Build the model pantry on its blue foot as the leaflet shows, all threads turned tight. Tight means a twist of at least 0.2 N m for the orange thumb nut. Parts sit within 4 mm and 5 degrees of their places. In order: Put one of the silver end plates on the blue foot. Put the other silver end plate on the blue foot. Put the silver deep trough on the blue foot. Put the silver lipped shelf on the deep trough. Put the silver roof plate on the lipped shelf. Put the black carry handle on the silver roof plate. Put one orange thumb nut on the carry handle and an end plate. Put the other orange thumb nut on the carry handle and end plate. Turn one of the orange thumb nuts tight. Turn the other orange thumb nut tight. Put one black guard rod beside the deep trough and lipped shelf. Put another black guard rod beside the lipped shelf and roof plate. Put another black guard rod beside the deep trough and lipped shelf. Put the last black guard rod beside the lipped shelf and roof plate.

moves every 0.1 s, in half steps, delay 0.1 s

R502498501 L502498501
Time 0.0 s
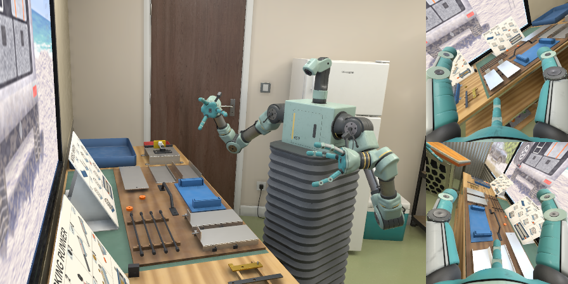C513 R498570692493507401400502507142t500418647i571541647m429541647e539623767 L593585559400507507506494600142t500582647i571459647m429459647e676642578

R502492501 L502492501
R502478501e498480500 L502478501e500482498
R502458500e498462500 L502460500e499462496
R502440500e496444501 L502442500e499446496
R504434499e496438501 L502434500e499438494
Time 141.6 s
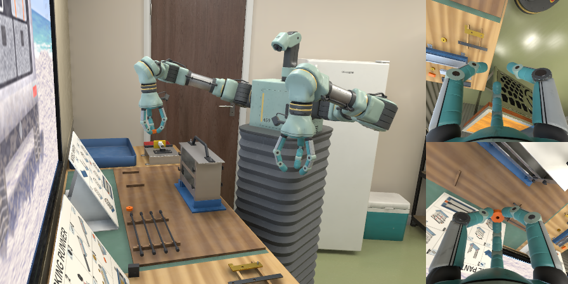C513 R446574607512599502545496411019t500484646i516509646m484509646e451520676 L560572496500600500544500590041t500529647i524486647m475486647e623535520

R547492499488392493500
R549492499488392493500
R549492497486392493500
R549492497486392493500
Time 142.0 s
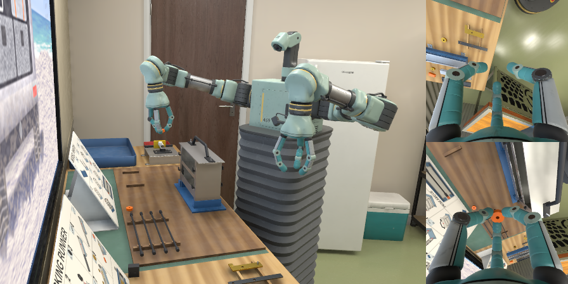C513 R453573606515599504587489452019t500484646i516509646m484509646e450524674 L560572496500600500544500590041t500529647i524486647m475486647e623535520

R549492497486392493500
R549494499486392495500
R549494499486392495500
R549492499486392495500
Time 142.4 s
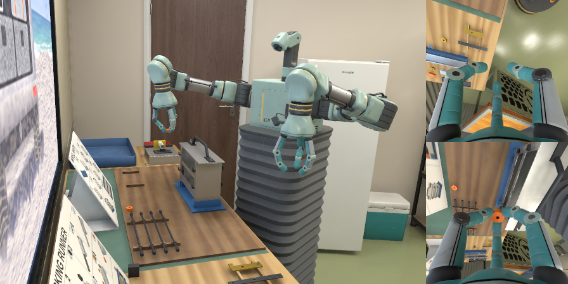C513 R461572606515599505598484510019t500484646i516509646m484509646e450527672 L560572496500600500544500590041t500529647i524486647m475486647e623535520

R547492499486392495500
R547492497485392497500e502514473
R547494497485392497500e503502479
R549492497485390497500e504496481
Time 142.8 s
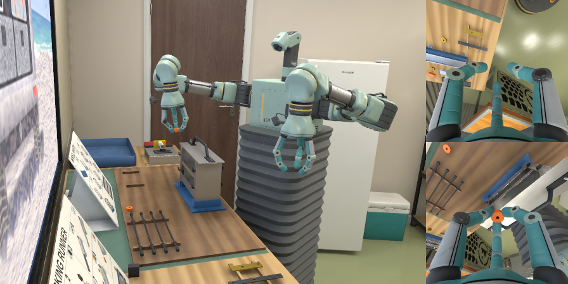C513 R468571605514599506575485565019t500484646i516509646m484509646e450531669 L560572496500600500544500590041t500529647i524486647m475486647e623535520

R549492499487392497500e505496476
R549492499487392499500e504502474
R547492499485392499500e505500476
R547494499486390501500e505500476
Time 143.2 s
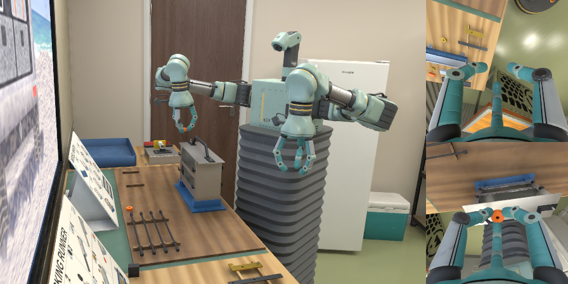C513 R476570604511599506525491596019t500484646i516509646m484509646e450530666 L560572496500600500544500590041t500529647i524486647m475486647e623535520

R547494499488390501500e505500476
R547492499488392503500e506496474
R549492499488392503500e506498474
R549492499489392505500e507502470
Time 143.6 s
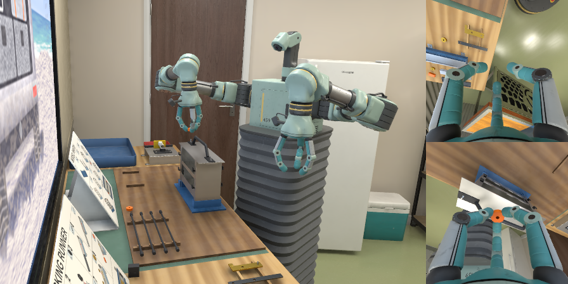C513 R483570603507600505466498594019t500484646i516509646m484509646e451529663 L560572496500600500544500590041t500529647i524486647m475486647e623535520

R547492499491392504500e507502470
R545494499491396506500e507510468
R541494500493406506500
R529496501495432503500
